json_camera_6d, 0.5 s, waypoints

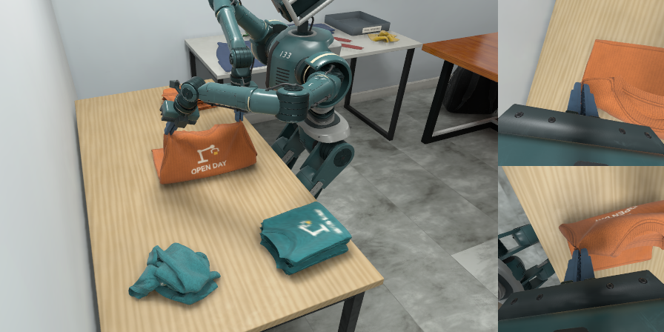R -34 -168 1356, -5 83 55, -93 16 -32, 3. L -262 -116 1288, -49 51 70, 84 6 54, 4. Base. Camera 1619, 0 -82 -57
{"right": {"position": [-0.034, -0.168, 1.356], "rotation": [0.360, 0.532, -0.766, -0.932, 0.163, -0.325], "gripper": 0.003}, "left": {"position": [-0.262, -0.116, 1.288], "rotation": [-0.235, -0.856, 0.460, 0.838, 0.061, 0.543], "gripper": 0.004}, "base": [0.000, 0.000, 0.000]}

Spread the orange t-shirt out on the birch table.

{"right": {"position": [-0.042, -0.179, 1.373], "rotation": [0.357, 0.533, -0.767, -0.933, 0.165, -0.320], "gripper": 0.000}, "left": {"position": [-0.270, -0.128, 1.305], "rotation": [-0.235, -0.856, 0.460, 0.838, 0.062, 0.543], "gripper": 0.005}, "base": [0.000, 0.021, 0.000]}
